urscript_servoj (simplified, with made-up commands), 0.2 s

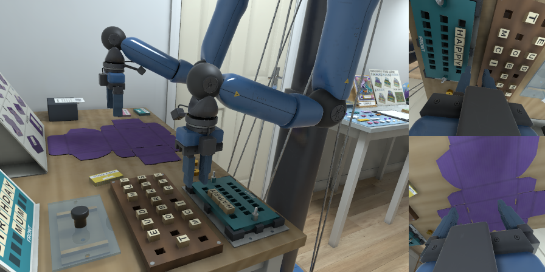R joints 10 9 104 0 -113 -10, 475 -283 112, 0 0 -100, 0 -100 0, 94. L joints -10 -7 113 0 -106 101, 383 163 59, 0 0 -100, 100 2 0, 29. Torso joints 790. Base. Camera 663 676 369, -47 -82 -33, -88 46 9
right: servoj([0.1693, 0.1607, 1.8198, 0.0004, -1.9788, -0.1692])
right: rq_move(0)
left: servoj([-0.1713, -0.1221, 1.9723, 0.0009, -1.8510, 1.7627])
left: rq_move(176)
set_torso([0.790])
set_base([0.000, 0.000, 0.0000])

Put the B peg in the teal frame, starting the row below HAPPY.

right: servoj([0.1694, 0.1592, 1.8227, 0.0006, -1.9798, -0.1692])
left: servoj([-0.1318, 0.0130, 1.8342, -0.0009, -1.8472, 1.7219])
